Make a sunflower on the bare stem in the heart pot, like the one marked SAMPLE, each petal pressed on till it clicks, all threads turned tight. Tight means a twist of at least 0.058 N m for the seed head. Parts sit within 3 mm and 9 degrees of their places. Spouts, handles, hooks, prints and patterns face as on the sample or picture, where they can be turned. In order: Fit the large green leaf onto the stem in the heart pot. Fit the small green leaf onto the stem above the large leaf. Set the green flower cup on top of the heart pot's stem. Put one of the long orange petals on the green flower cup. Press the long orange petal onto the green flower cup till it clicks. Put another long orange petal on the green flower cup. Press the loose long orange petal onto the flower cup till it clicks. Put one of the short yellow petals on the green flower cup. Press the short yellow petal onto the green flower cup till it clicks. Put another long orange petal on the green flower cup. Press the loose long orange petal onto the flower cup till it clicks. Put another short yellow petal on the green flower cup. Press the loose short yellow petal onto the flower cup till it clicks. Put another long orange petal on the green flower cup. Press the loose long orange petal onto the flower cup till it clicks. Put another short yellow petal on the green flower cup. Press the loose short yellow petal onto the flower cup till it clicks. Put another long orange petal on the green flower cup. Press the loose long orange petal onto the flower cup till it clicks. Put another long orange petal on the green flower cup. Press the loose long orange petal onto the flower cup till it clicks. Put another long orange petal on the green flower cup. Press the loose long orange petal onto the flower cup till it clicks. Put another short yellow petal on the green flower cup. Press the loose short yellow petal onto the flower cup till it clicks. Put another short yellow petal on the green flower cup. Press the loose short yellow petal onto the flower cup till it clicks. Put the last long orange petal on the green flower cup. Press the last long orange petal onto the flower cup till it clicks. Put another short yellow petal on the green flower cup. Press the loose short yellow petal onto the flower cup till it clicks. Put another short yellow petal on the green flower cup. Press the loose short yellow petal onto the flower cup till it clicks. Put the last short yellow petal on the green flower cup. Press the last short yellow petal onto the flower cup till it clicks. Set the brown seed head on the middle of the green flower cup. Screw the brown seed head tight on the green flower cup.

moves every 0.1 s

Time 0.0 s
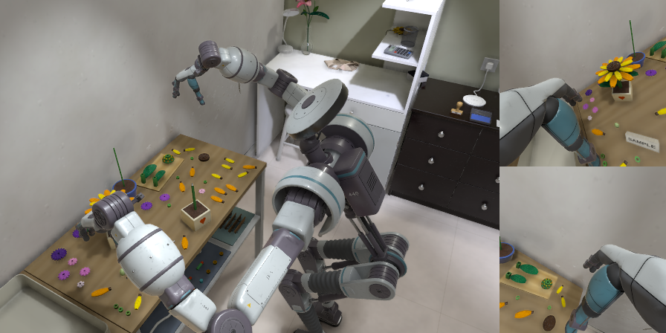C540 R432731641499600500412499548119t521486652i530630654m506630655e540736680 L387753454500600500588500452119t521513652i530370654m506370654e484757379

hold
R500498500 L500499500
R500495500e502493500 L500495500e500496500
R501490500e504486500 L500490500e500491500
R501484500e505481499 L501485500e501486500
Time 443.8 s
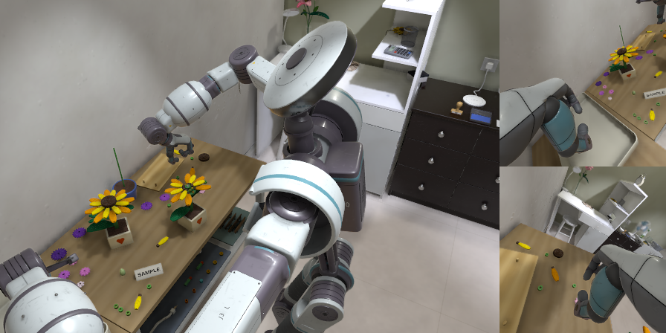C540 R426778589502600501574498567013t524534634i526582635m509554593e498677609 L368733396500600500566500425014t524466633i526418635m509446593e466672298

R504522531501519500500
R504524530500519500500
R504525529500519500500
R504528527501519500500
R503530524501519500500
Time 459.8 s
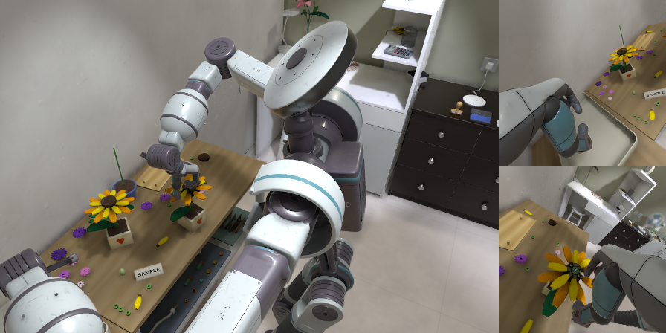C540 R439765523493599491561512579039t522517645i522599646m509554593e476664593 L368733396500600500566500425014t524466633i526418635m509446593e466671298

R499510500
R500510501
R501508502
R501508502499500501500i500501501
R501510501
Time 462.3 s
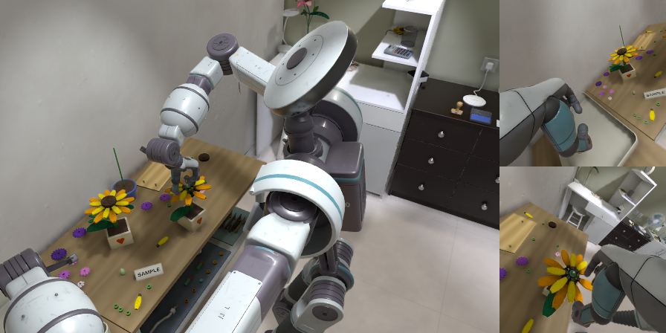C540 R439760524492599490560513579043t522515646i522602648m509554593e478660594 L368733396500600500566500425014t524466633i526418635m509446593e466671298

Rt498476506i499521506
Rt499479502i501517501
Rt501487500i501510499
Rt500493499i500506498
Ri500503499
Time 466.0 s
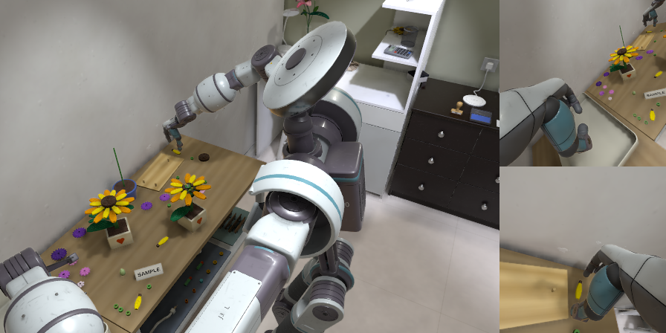C540 R406800648502600499432502573046t522513653i521603655m509554593e520682618 L368733396500600500566500425014t524466633i526418635m509446593e466672297

R495518519501492502500
R496511511501496502500
R499506505500498501500
R499502501
hold
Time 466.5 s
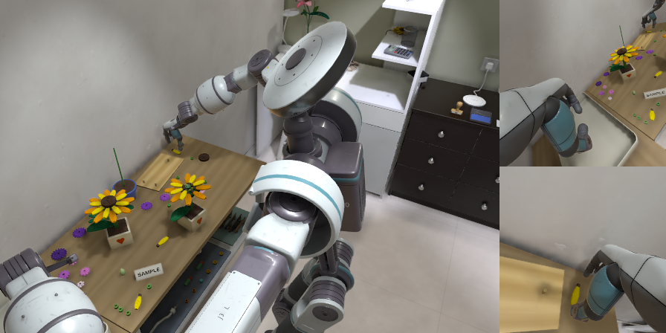C540 R405805654500600500426501567046t522513653i521603655m509554593e517685617 L368733396500600500566500425014t524466633i526418635m509446593e466672297

hold
hold
hold
hold
R500505501
R500510502500499500500
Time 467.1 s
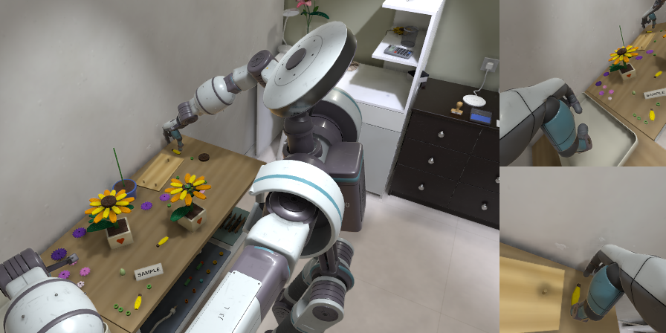C540 R405806654500600500426500567046t522513653i521603655m509554593e516686617 L368733396500600500566500425014t524466633i526418635m509446593e466672298

R500517503500498500500
R500520505500498500500
R501519504
R500514502
R500510500
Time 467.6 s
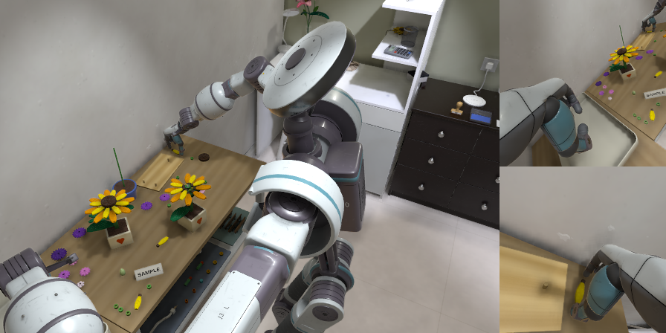C540 R405815656500600499424501565046t522513653i521603655m509554593e513691614 L368733396500600500566500425014t524466633i526418635m509446593e466672298

R500508500
R501505500
hold
hold
hold
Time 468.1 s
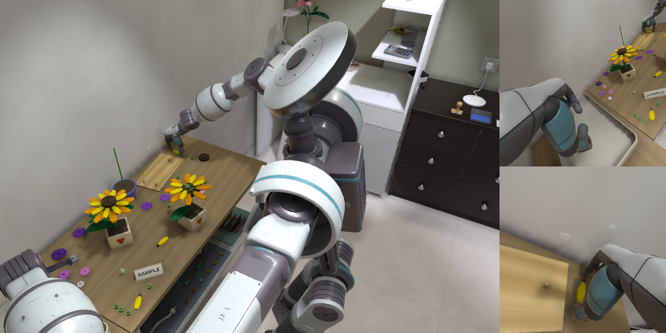C540 R404816656499600500424499565045t522513653i521603655m509554593e513692614 L368733396500600500566500425014t524466633i526418635m509446593e466672298

R501502500t500504500i500497500
R501501500t500505500i500495500
Rt500505500
Rt500504500
R501501500t500504500i501495500
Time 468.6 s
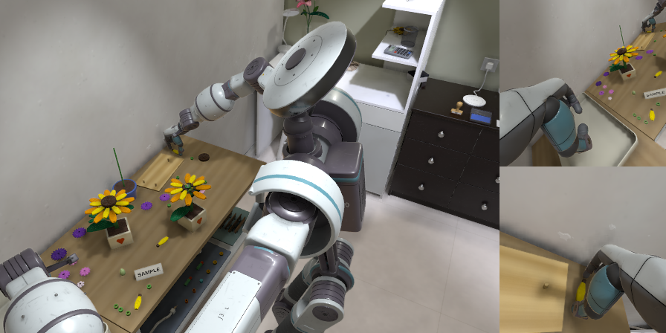C540 R404816656500600500424500565038t522518653i521600655m509554593e513692614 L368733396500600500566500425014t524466633i526418635m509446593e466672298

Rt500504500
Ri500495500
Rt500503500i500495500
Rt500503500
Rt500501500i501498500m500500499
Rt500502500i501498500m500500497
Ri501496500m500500496
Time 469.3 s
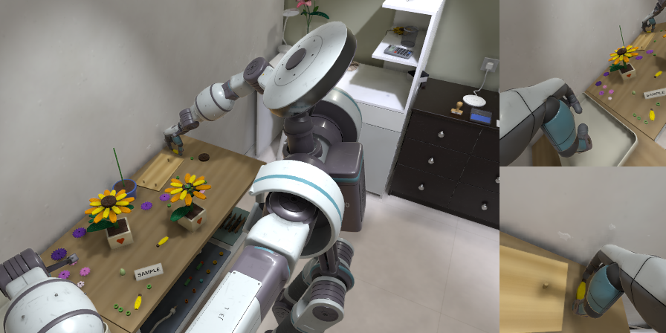C540 R404816656500600500424500565034t521521653i522597655m509554591e513692614 L368733396500600500566500425014t524466633i526418635m509446593e466672298

Ri500496500m500500496
Rm500500497
Rt500503500m500500498
hold
Rm500500499
R501501500t500503499i500496499
R501498499
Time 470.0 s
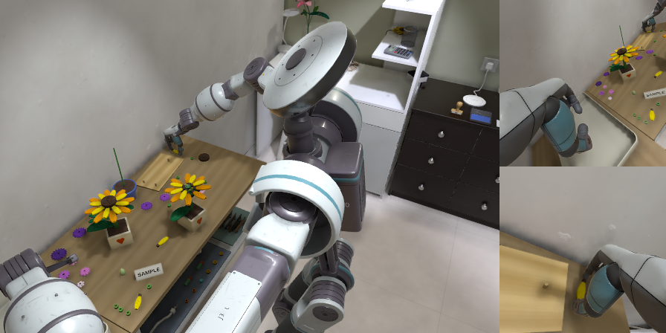C540 R405816656500600500424500565032t521522653i521596654m509554587e513692614 L368733396500600500566500425014t524466633i526418635m509446593e466672298

R501494499
R503491496500502500500
R506492492500505500500e507492503
R510496486500510500500
R513498481500514500500
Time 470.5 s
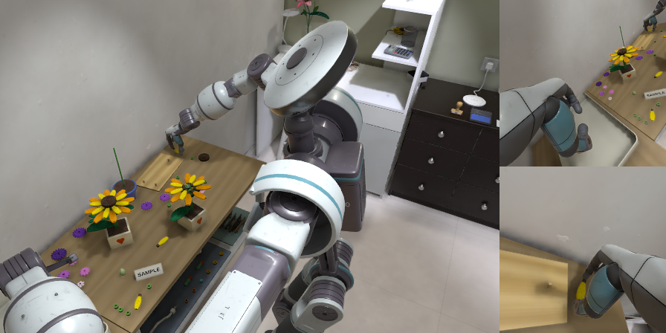C540 R408812651500600500432500573032t521522653i521595654m509554587e516689616 L368733396500600500566500425014t524466633i526418635m509446593e467671298

R518502477500517499500
R518500476500518500500
R518499476500519500500
R519500476500519499500
R518500475500519499500
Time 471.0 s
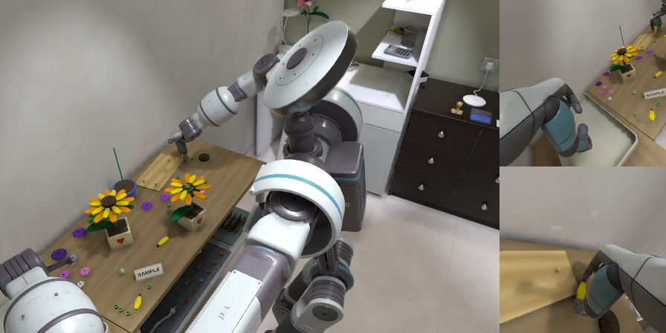C540 R418812639499600500460500592032t521522653i521595654m509554587e522690618 L368733396500600500566500425014t524466633i526418635m509446593e466671298

R518501474500519499500
R518501474500519499500
R518501475500519499500e494500498
R518500476500518498500
R516500478500516498500
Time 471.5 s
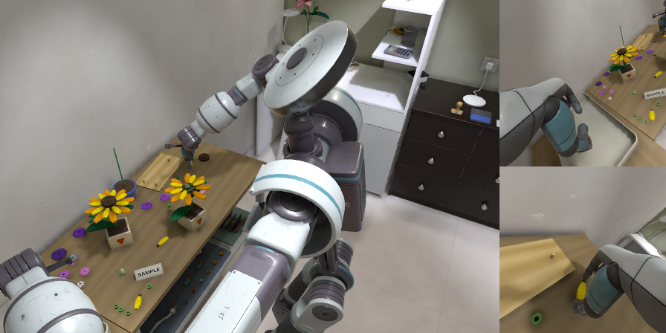C540 R427812626499600500493499600032t521522653i521595654m509554587e521690617 L368733396500600500566500425014t524466633i526418635m509446593e466671298

R512504483499513499500
R508507488499509499500
R504508494
R501508498500501499500
R500505500
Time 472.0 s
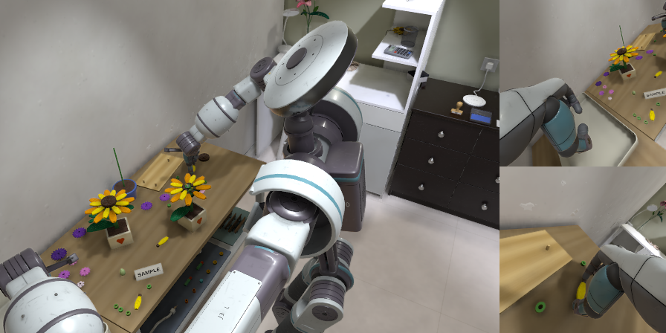C540 R430815622500600500504500600032t521522653i521595654m509554587e519693616 L368733396500600500566500425014t524466633i526418635m509446593e466671298

R500502500
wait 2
Rt500502500i500499500
Rt500499500i500499500
Ri500501500
Rt500499500i500501500
Rt500499500i500502500
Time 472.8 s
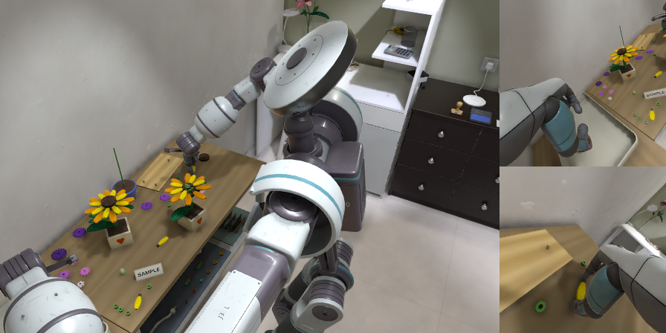C540 R430816622500600500504500600034t521521653i521596654m509554587e519693616 L368733396500600500566500425014t524466633i526418635m509446593e466671298

Rt500498500i500502500
Rt500495500i500505500
Rt500493500i500506500m500500503
Ri500504500m500500504
Rm500500505
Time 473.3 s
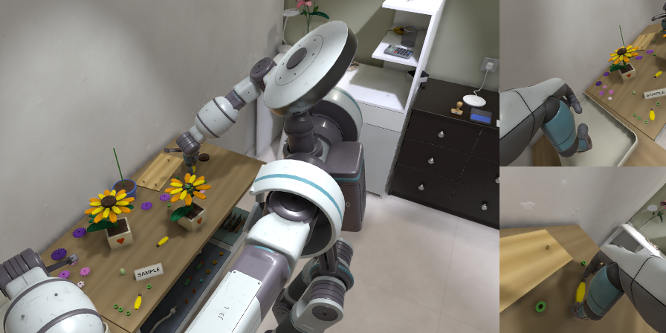C540 R430816622500600500504500600043t521515653i521602654m509554589e519693616 L368733396500600500566500425014t524466633i526418635m509446593e466671298

hold
hold
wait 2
R500498500m500500501
R500493500
R500486500
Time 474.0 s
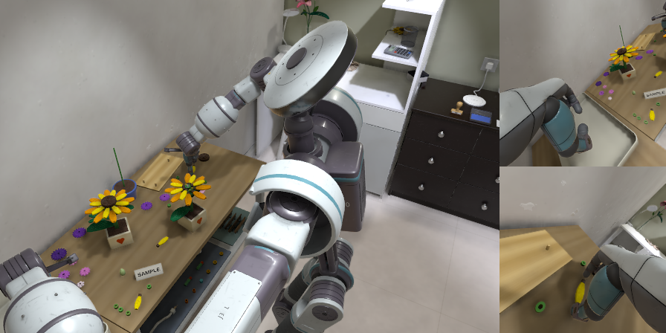C540 R430814622500600500504500600044t521513653i521602654m509554593e519692616 L368733396500600500566500425014t524466633i526418635m509446593e466671298

R500479500
R500478500
R500483500
R500491500
R500496500
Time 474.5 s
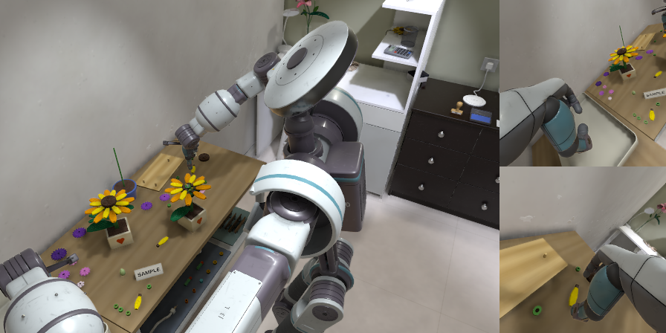C540 R430805622500600500504500600044t521513653i521602654m509554593e523689618 L368733396500600500566500425014t524466633i526418635m509446593e466671298

hold
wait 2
Rt500499501i500502501
Rt500493501i500508501
Rt500484501i500515501
Rt500479499i500522498
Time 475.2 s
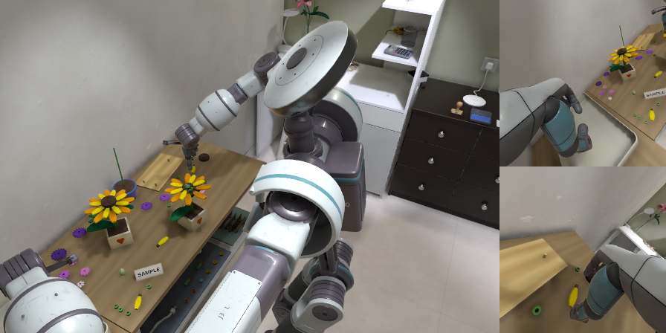C540 R430805622500600500504500600056t521506654i521611655m509554593e523688618 L368733396500600500566500425014t524466633i526418635m509446593e466671298

Rt500480497i500516498
Rt500488498i500511498
hold
hold
Ri501501500
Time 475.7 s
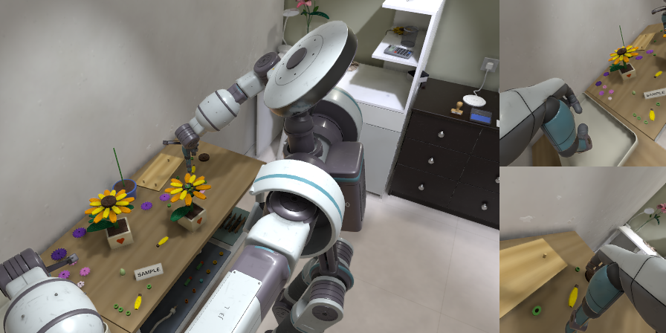C540 R430805622500600500504500600084t521486652i521628653m509554593e523688618 L368733396500600500566500425014t524466633i526418635m509446593e466671298

hold
hold
R500499500500504500500t500506502i500498501
R500498500500508500500t500509502i499494502
R499497500500513500500t500512501i499491502
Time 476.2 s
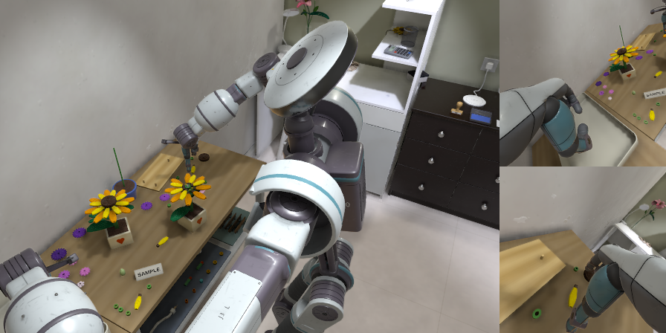C540 R430805622500600500512500599076t521493654i521625654m509554593e522689618 L368733396500600500566500425014t524466633i526418635m509446593e466671298

R499496499500517500500t500512500i500490501
R499495498501519499500t500509499i500490500e484501495
R500495498501519499500t500509499i500490499e483501494
R499497497501519499500t500509500i500490500e484503494
R499500496500519499500t500509498i500490498
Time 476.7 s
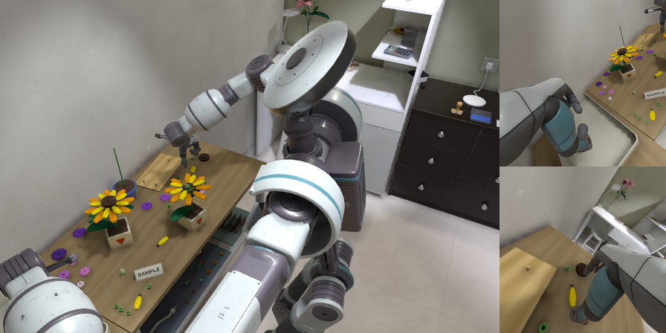C540 R430802621500600501545500589051t521509653i521608655m509554593e515690615 L368733396500600500566500425014t524466633i526418635m509446593e466671298

R501504496500520499500t501510491i501490492
R500503497500520500500t503511483i502490486
R499504497501519500500t503509482i503491483
R500506497501519499500t501507489i502491489
R499505498500519499500t500507496i502491495
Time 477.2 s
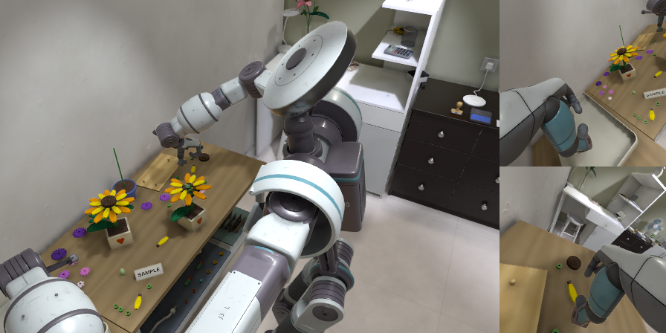C540 R430805619500600501574499567027t524525634i525591636m509554593e508695611 L368733396500600500566500425014t524466633i526418635m509446593e466672298

R500505499500519499500t499507499i501490499
R500505499500519499500t500507499i501494499
R500505499500519499500t500501500i500499499
R500505498500519499500t501502499i501494498m500500498
R500506499500519499500t500498500i500499500m499500500
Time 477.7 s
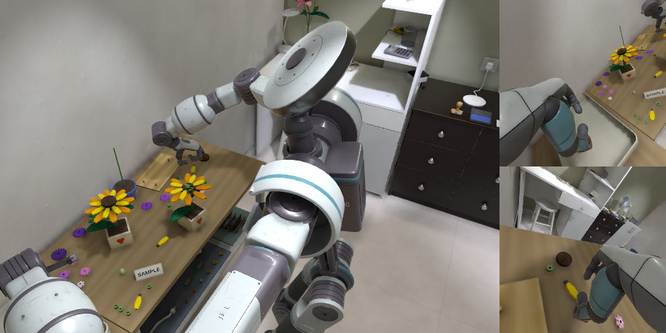C540 R430808618502600500593498537016t524531633i526581634m509554592e502700608 L368733396500600500566500425014t524466633i526418635m509446593e466672298

R499505499500520500500t500502500
R500505499500520500500t500501500i500500501m500500501
R501505500500519499500t500509497i501492497m500500497
R500504500500518499500t500501500i500500501m501500500
R499504500500514500500t500501501i500502501m500500501
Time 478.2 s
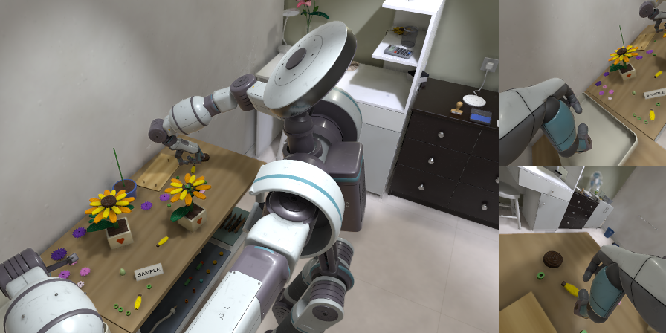C540 R430810618503600500600497502011t524535632i526579634m509554592e498705604 L368733396500600500566500425014t524466633i526418635m509446593e466672298

R500503500500510500500i499505502
R500501500500505500500
hold
hold
R500500500500500500500
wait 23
R500504500
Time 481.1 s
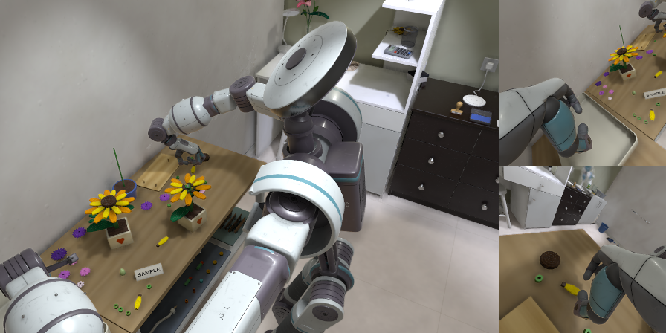C540 R430811618503600500600497496013t524534634i526582636m508554593e498706603 L368733396500600500566500425014t524466633i526418635m509446593e466672298

R500509500
R501516500
R501519500
R501518500
R500514500
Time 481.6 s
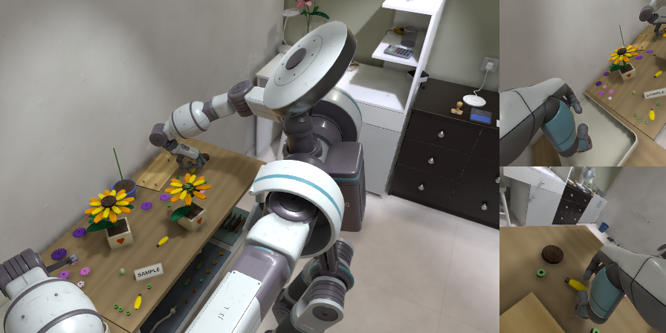C540 R431818618503600499600497496013t524534634i526582636m508554593e496711601 L368733396500600500566500425014t524466633i526418635m509446593e466672298

R500511500
R500509499
R500505500
hold
hold
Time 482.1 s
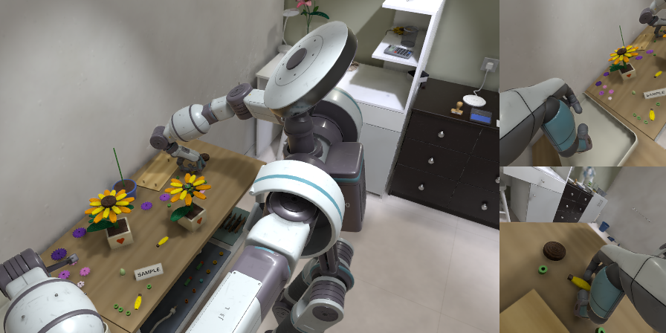C540 R431821618503600500600497496013t524535633i526582635m508554593e495712599 L368733396500600500566500425014t524466633i526418635m509446593e466672298

hold
Rt499502500i500498500
Rt500505500i501495500
hold
Ri500496500
Ri500496501
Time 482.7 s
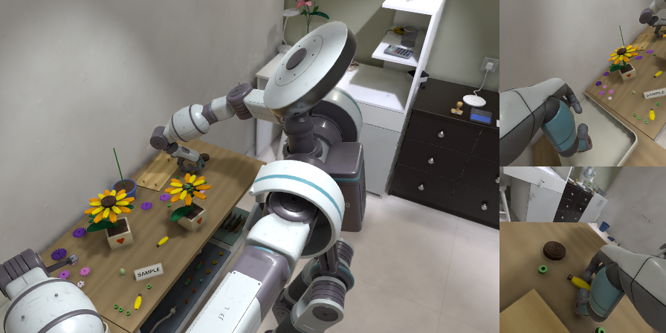C540 R430822618503600500600497496007t524539633i526578635m508554593e495712599 L368733396500600500566500425014t524466633i526418635m509446593e466672298

Rt500497500i500499500m500500499
Rm500500497
Rt500500499i500499500
Rt500501500m500500497
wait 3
R500501500
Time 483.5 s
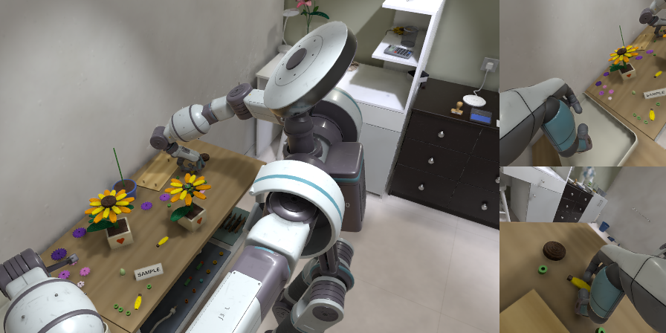C540 R431822618503600500600497496007t524538632i526577635m508554589e495713599 L368733396500600500566500425014t524466633i526418635m509446593e466672298

R500499500
R500495500e500494502
R499491500t500501500i500499500m500500499
R500487501
R501484500
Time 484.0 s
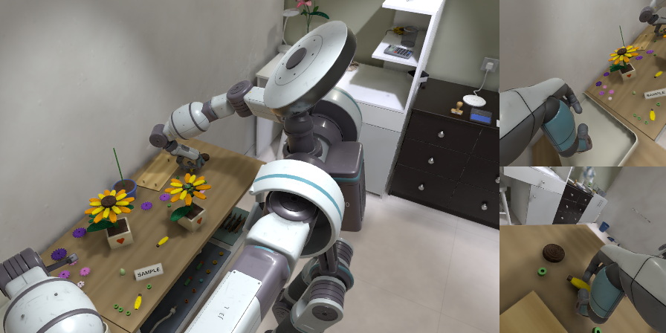C540 R430818618503600500600497496007t524538633i526576635m508554588e496710601 L368733396500600500566500425014t524466633i526418635m509446593e466671298

R500479500
R499481500
R501489500
hold
hold
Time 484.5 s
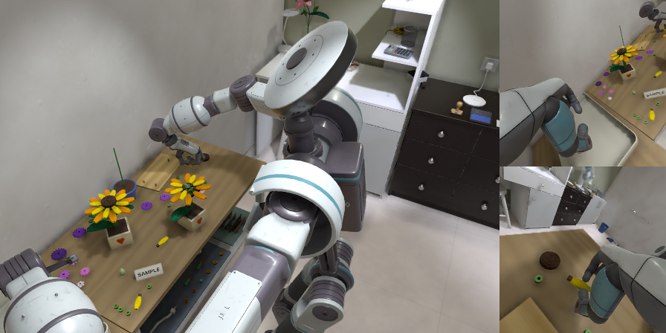C540 R431811618503600500600497496007t524538633i526576635m508554588e498706603 L368733396500600500566500425014t524466633i526418635m509446593e466671298

R500500500
hold
R500499500
R500496498
R501491494500499500500
